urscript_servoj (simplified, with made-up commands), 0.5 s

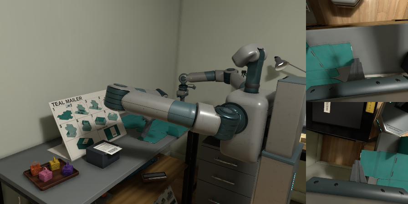R joints 107 50 -114 82 -76 82 -164, 661 -417 825, -4 2 -100, -20 98 3, 0. L joints 103 36 -103 126 -105 82 -76, 560 145 826, 34 4 -94, -20 98 -3, 0. Torso joints 542. Camera -251 1096 1369, 60 -75 -27, -77 -63 5
right: servoj([1.8699, 0.8784, -1.9915, 1.4229, -1.3193, 1.4373, -2.8558])
right: rq_move(255)
left: servoj([1.7955, 0.6278, -1.8056, 2.2057, -1.8400, 1.4280, -1.3326])
left: rq_move(255)
set_torso([0.542])

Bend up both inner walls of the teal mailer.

right: servoj([1.8191, 0.8773, -2.0018, 1.4386, -1.3799, 1.3557, -2.8299])
left: servoj([1.7502, 0.6105, -1.8542, 2.1822, -1.9044, 1.4103, -1.3274])
left: rq_move(254)
